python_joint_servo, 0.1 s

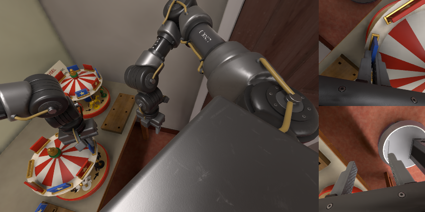R joints 96 34 -125 136 -63 -19 83, 350 -250 182, 0 0 -100, -98 -21 0, 57. L joints 98 -6 -115 93 -65 10 -16, 455 -15 217, -4 2 -100, 41 91 0, 5. Torso joints 872. Base. Camera 103 -53 760, 43 -43 -80, -71 -71 0
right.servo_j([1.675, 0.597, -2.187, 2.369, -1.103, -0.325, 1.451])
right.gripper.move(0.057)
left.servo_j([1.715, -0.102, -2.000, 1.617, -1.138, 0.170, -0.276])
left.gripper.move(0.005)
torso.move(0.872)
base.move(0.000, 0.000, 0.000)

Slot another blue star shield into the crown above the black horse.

right.servo_j([1.675, 0.597, -2.187, 2.367, -1.102, -0.324, 1.450])
left.servo_j([1.707, -0.087, -2.000, 1.664, -1.120, 0.100, -0.247])
left.gripper.move(0.000)
